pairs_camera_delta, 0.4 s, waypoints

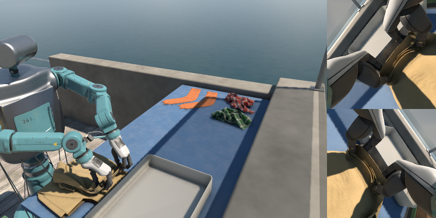R -251 304 936, -12 88 46, 97 20 -12, 15, tips 17 31 124, 22 61 126, 4 62 126. L -188 252 1033, -7 84 54, -80 -38 47, 14, tips 16 -32 124, 21 -60 126, 3 -63 125. Base. Camera 752, -3 -89 -46

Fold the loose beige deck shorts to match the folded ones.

R: position x=+0 y=-1 z=+1 rotation rx=+0.0 ry=+0.0 rz=-0.1 grip=+18 thumb thumb_x=-2 thumb_y=-8 thumb_z=+0 index index_x=-1 index_y=+10 index_z=+0 middle middle_x=+0 middle_y=+8 middle_z=+0 | L: position x=-1 y=+0 z=-1 rotation rx=-0.1 ry=+0.1 rz=+0.0 grip=+19 thumb thumb_x=+0 thumb_y=+9 thumb_z=+0 index index_x=+0 index_y=-11 index_z=+0 middle middle_x=+1 middle_y=-7 middle_z=+0 | base forward=+0 left=+0 turn_left=+0.0
